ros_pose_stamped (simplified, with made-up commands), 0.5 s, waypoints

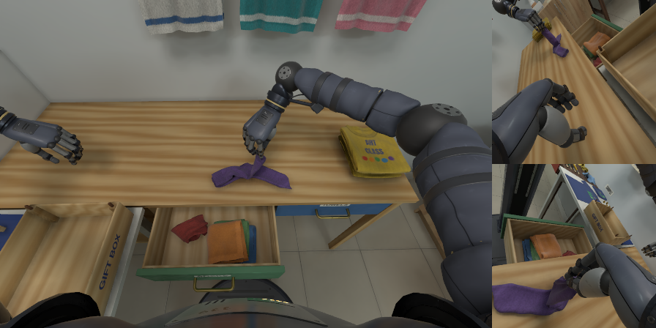R 508 -42 926, -4 4 -100, -73 68 6, 0, tips 15 44 124, 23 51 126, 2 49 126, -12 47 122, -27 49 109. L 477 535 928, 0 -1 -100, -1 100 -1, 40, tips 15 -19 124, 21 -74 125, 4 -74 125, -12 -75 122, -27 -77 109. Base. Head 0 54. Camera 123 0 1403, 58 0 -81, 0 -100 0
right_pose: {position: {x: 0.5079, y: -0.0424, z: 0.9256}, orientation: {x: 0.402, y: -0.915, z: -0.029, w: 0.011}}
right_gripper: {position: 0.0000}
right_thumb: {thumb_x: 0.0146, thumb_y: 0.0440, thumb_z: 0.1238}
right_index: {index_x: 0.0228, index_y: 0.0514, index_z: 0.1260}
right_middle: {middle_x: 0.0016, middle_y: 0.0495, middle_z: 0.1259}
right_ring: {ring_x: -0.0123, ring_y: 0.0467, ring_z: 0.1217}
right_little: {little_x: -0.0272, little_y: 0.0490, little_z: 0.1088}
left_pose: {position: {x: 0.4775, y: 0.5350, z: 0.9283}, orientation: {x: 0.007, y: -1.000, z: 0.003, w: 0.000}}
left_gripper: {position: 0.0398}
left_thumb: {thumb_x: 0.0151, thumb_y: -0.0193, thumb_z: 0.1242}
left_index: {index_x: 0.0212, index_y: -0.0739, index_z: 0.1252}
left_middle: {middle_x: 0.0041, middle_y: -0.0742, middle_z: 0.1251}
left_ring: {ring_x: -0.0123, ring_y: -0.0748, ring_z: 0.1219}
left_little: {little_x: -0.0274, little_y: -0.0770, little_z: 0.1094}
base: {forward: 0.0000, left: 0.0000, turn_left: 0.000}
head: {pan: 0.001, tilt: 0.949}

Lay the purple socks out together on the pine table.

right_pose: {position: {x: 0.4859, y: -0.1178, z: 0.8532}, orientation: {x: 0.240, y: -0.967, z: -0.087, w: 0.021}}
right_thumb: {thumb_x: 0.0185, thumb_y: 0.0725, thumb_z: 0.1090}
right_index: {index_x: 0.0190, index_y: 0.0331, index_z: 0.1178}
right_middle: {middle_x: 0.0049, middle_y: 0.0402, middle_z: 0.1206}
right_ring: {ring_x: -0.0125, ring_y: 0.0471, ring_z: 0.1217}
right_little: {little_x: -0.0271, little_y: 0.0489, little_z: 0.1087}
left_pose: {position: {x: 0.4772, y: 0.5351, z: 0.9285}, orientation: {x: 0.007, y: -1.000, z: 0.003, w: 0.000}}
left_gripper: {position: 0.0399}
left_thumb: {thumb_x: 0.0153, thumb_y: -0.0197, thumb_z: 0.1243}
left_index: {index_x: 0.0212, index_y: -0.0742, index_z: 0.1249}
left_middle: {middle_x: 0.0041, middle_y: -0.0741, middle_z: 0.1252}
left_ring: {ring_x: -0.0124, ring_y: -0.0746, ring_z: 0.1219}
left_little: {little_x: -0.0273, little_y: -0.0765, little_z: 0.1094}
